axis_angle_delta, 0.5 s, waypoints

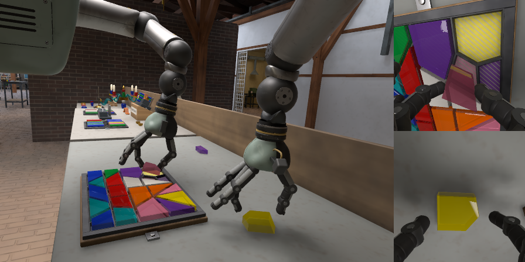R 458 -233 48, -4 2 -100, -87 49 4, 74, tips 0 -47 145, 23 98 133, 0 45 147, -23 103 129. L 337 67 65, -24 3 -97, 91 -33 -24, 33, tips 0 27 145, 23 -78 145, 0 -24 146, -23 -78 145. Base. Camera 69 -568 298, 54 82 -19, 84 -54 5

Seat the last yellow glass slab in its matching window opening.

right position: 0.0 0.0 -0.7; gripper: 7.5; thumb: 0.0 -0.1 0.0; index: 0.0 0.4 -0.4; middle: 0.0 0.0 0.0; ring: 0.0 0.0 0.0
left position: -0.1 0.2 -0.7; rotation: 0.08 0.11 -0.99 0.5; gripper: 1.8; thumb: 0.0 -1.2 -0.3; index: 0.0 0.0 0.0; middle: 0.0 1.6 -0.5; ring: 0.0 0.0 0.0
base: 0.0 0.0 0.0
